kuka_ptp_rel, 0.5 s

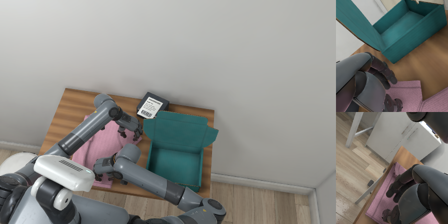R joints 37 40 -64 124 61 -61 -18, 367 54 39, 1 -1 -100, -12 99 -1, 23, tips 17 28 123, 25 67 125, 6 67 124, -14 67 121. L joints 35 13 -24 83 55 -83 -46, 586 19 41, -1 0 -100, -13 99 0, 29, tips 17 -24 123, 26 -70 124, 6 -70 125, -15 -69 121. Torso joints 638. Base. Camera -161 -246 1323, 59 8 -81, 24 -97 8

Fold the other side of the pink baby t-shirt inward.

R: PTP_REL {A1 -0.61, A2 0.67, A3 0.23, A4 0.21, A5 0.50, A6 0.74, A7 -0.80}
R: GRIP(23.6)
L: PTP_REL {A1 0.62, A2 -0.41, A3 -1.11, A4 -1.07, A5 -0.03, A6 1.13, A7 0.38}
SET_torso({t1 -0.9})
